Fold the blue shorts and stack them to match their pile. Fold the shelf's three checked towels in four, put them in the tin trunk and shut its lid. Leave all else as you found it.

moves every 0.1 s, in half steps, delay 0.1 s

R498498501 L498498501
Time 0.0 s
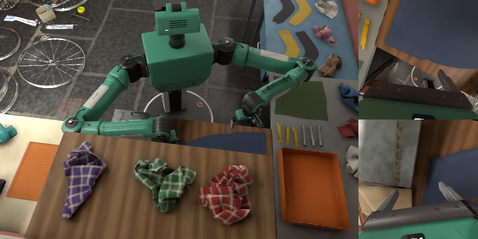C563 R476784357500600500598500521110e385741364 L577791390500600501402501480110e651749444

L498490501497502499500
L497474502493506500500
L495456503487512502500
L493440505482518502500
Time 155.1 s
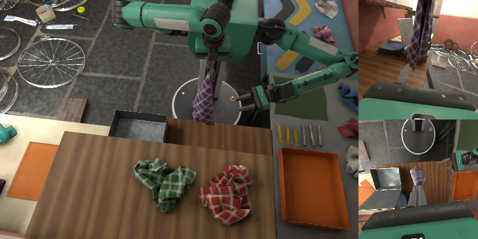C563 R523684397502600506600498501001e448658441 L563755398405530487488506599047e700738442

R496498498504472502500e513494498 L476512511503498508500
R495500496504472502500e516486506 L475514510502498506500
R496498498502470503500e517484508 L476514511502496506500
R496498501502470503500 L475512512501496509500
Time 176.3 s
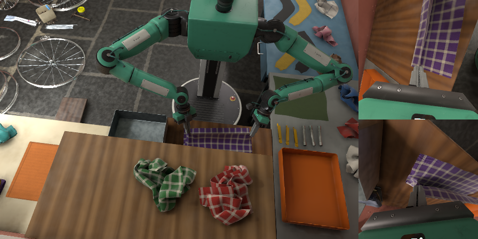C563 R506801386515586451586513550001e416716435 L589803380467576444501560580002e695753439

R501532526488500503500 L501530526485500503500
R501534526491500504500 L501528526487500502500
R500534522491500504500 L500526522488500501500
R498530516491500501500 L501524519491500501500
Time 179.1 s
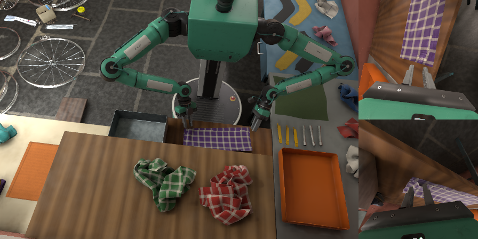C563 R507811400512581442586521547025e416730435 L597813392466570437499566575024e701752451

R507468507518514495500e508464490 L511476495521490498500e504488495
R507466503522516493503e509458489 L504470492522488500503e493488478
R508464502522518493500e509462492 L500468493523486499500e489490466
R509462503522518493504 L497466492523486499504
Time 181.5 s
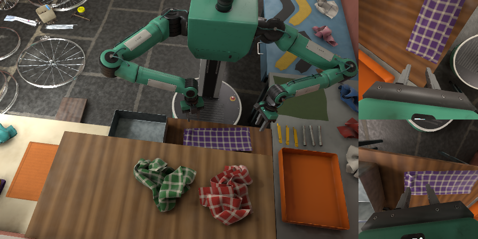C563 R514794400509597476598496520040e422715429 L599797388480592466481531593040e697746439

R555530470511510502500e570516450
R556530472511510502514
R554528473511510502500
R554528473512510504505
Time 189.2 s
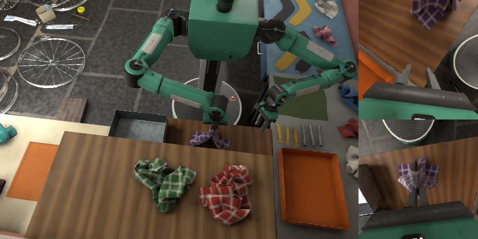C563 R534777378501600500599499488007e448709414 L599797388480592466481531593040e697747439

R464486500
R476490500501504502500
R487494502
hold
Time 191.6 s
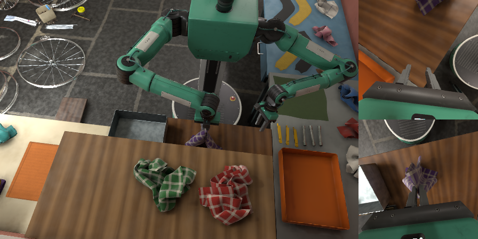C563 R525774378500600500599500483007e442708417 L599797388479592466481530593044e697746439

R501468512500528500500 L492470491507516517506
R500466510500530500500 L490468490508518519500
R500466510500530500500 L488468489509518520506
R498466511500530500500 L488466489507518522500
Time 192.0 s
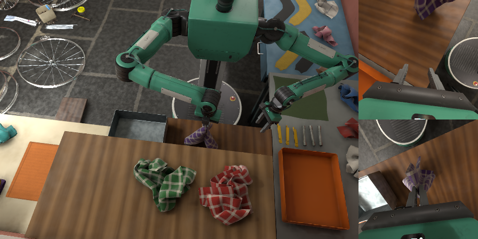C563 R526768380500600500593500464007e442705418 L598792386465590474488523597054e699743442

R498466511500530500500 L490466490506518520505
R499464513500530500500 L492466491506518520500
R501464512502532499500 L492466491508518519505
R500466510502530499500e502476506 L490468490507516522500
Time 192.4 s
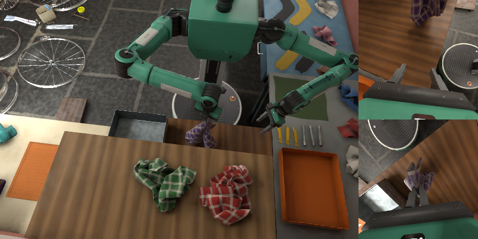C563 R526761381500600500583500444007e441700419 L596785383449585485498516599065e700741443

R498468508500530500500 L487470492507514522500
R500472510500530500500 L486476497506510523500
R500476510500530500500 L484480498506508523500
R498478508500530500500 L483484500505504525500
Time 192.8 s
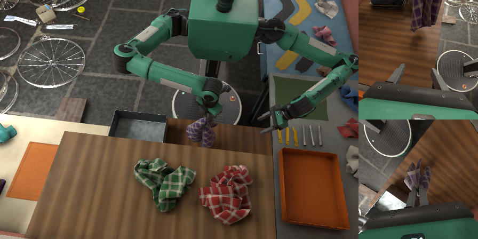C563 R526754383500600501568500427007e441695421 L594779381435576496506511599070e700741443

R500478507500530500500 L483484500505504525500
R500476507500532500500 L484484501505504525500
R498476508500530500500 L484484501507504524500
R498478508499530498500 L483484500506504523500
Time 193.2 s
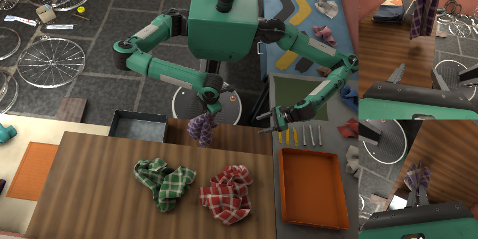C563 R526750384500600501549501413007e442692422 L590776381422563502508508599070e700743444

R498478508499530498500 L483482500504504524500e494514495
R500478507500530500500 L484482501505504525500e495512496
R500478507500530500500 L486482500505504525500
R500476507500530500500e506478508 L486484500507504524500
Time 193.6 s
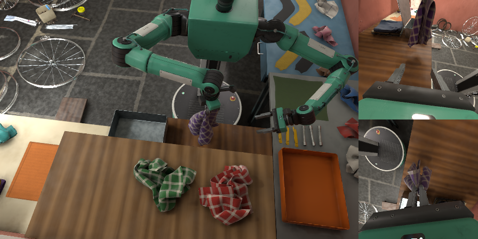C563 R526746385501600500528500404007e441688423 L587773380412548506510505599070e700746444

R498476508500532500500 L486484500507504524500
R498478508500532500500 L486482500505504525500
R500478510500530500500 L486482500504504524500
R498480508500526500500 L486484500505504521500
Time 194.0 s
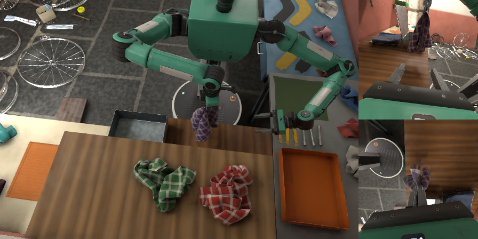C563 R527741387501600500505500400003e442683425 L584769380405530511512502599070e698751443

R499482506500522500500 L488484501505504518500
R499486506500518500500 L491488501503504515500
R499490506500514500500 L494492502502502511500
hold
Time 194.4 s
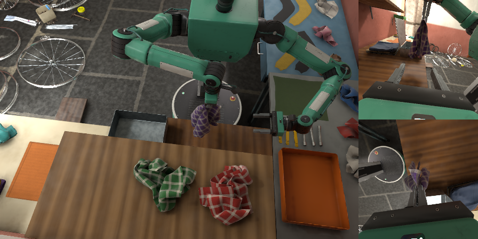C563 R527737387501600500488500401003e442681427 L582766379403517515515500599070e696756442

hold
hold
hold
hold
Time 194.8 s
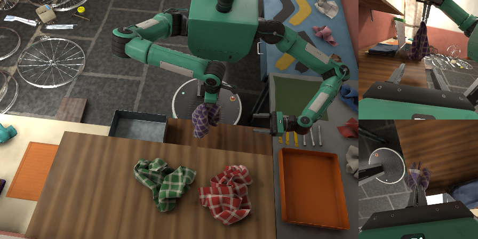C563 R527737388500600500485500401003e443680427 L582766379402514515515500599070e695757442

hold
hold
hold
hold
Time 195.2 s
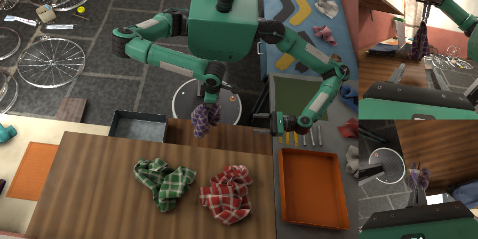C563 R527737388500600500485500401003e443680427 L582766379402514515515500599070e695757442

hold
hold
hold
hold
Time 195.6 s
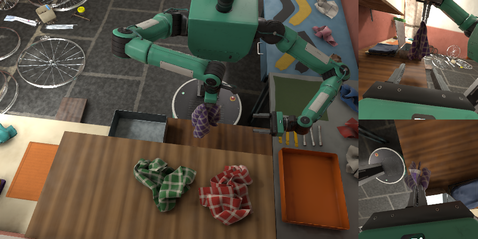C563 R527737388500600500485500401003e443680427 L582766379402514515515500599070e695757442

hold
L486500505500500507495
L471504507502500513486e479546497
L457508512505500521500e463578503
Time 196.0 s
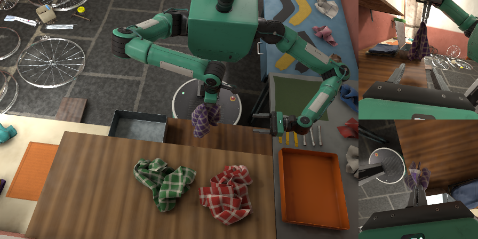C563 R527737388500600500485500401003e443680427 L581766380402512515515500599065e695758442

L449510513504500527490e450600508
L444512514503500529500e436612512
L442512515503500529491e425616517
L444512517505500528500e415614524
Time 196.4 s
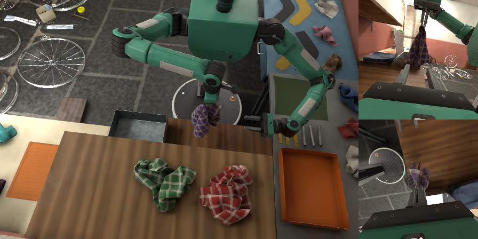C563 R527737388500600500485500401003e442680427 L571769382401494516516500599046e685777444

L445512516505500528495e407606527
L442512515502500525500
L438510516502500518500
L434508513502498511500
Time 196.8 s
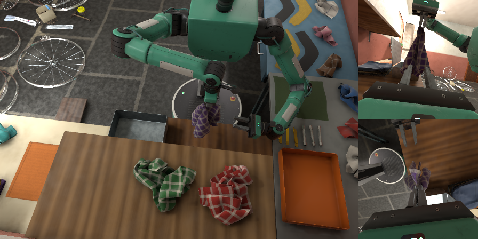C563 R527737388500600500485500401003e443680427 L559771385405474515516500599032e667799449

L432506515
L501502502500500500500
hold
hold
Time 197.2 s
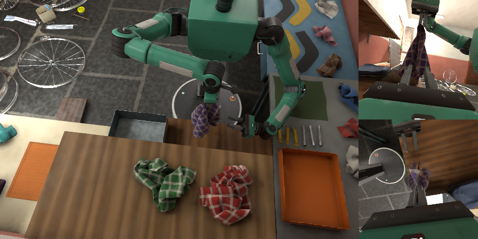C563 R526737388501600500485500401003e443680427 L554772386406470515515500599032e663802450

L498498504
hold
L501498502
Le507492493
Le514486488
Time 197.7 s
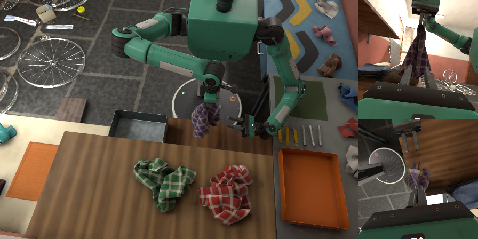C563 R526737388501600500485500401003e443680427 L554772386406470515515500599032e663802450

hold
hold
hold
hold
